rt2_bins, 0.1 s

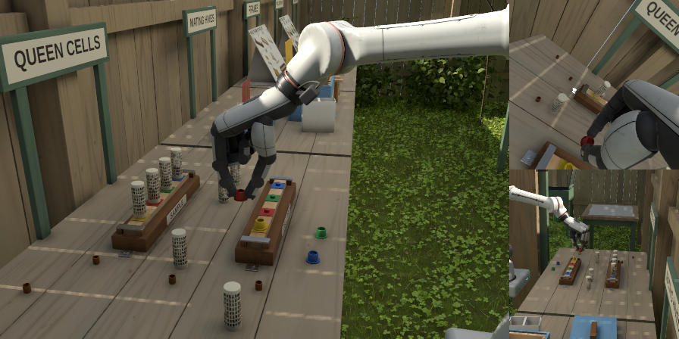R 580 -71 123, 6 1 -100, 100 3 6, 5, tips 21 47 176, 23 81 178, 9 64 89, -15 60 80, -31 59 72. Camera 365 719 471, 21 -91 -36, -97 -23 0

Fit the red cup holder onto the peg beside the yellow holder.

0 121 116 127 128 128 128 255 128 128 128 128 128 128 128 128 128 128 128 128 128 128 128
